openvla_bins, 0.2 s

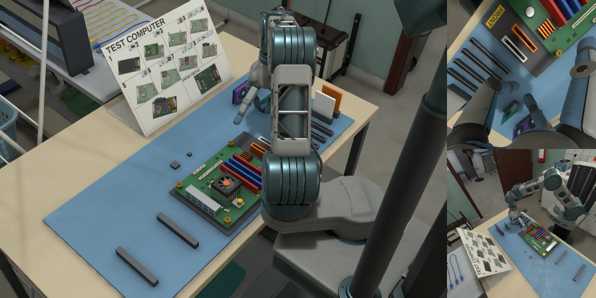R 119 -129 1449, -5 73 68, -75 -47 46, 18, tips 0 -18 157, 124 0 138, 0 18 157, -124 0 138. Base. Camera 1070, 1 -70 -72

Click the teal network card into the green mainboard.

137 99 160 133 130 126 28 128 128 128 128 128 128 128 128 128 128 128 128 128 128 128
